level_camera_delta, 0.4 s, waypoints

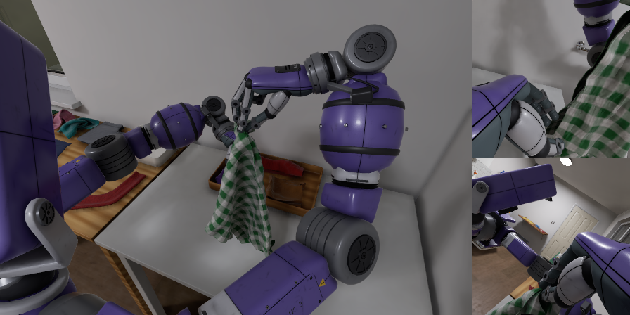R 6 230 396, -50 87 5, -86 -50 9, 0, tips 14 37 125, 24 48 125, 6 49 125, -10 43 56. L 0 433 458, -14 61 -78, -98 0 17, 26, tips 15 -26 124, 24 -68 125, 6 -68 126, -10 -40 66. Base. Camera 1468, -2 61 79, 100 3 0

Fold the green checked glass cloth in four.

R500500500t503520493i497492497m499491495r500500500 L500503497500500500501t500500500i500500500m500500500r500500500 B500500500
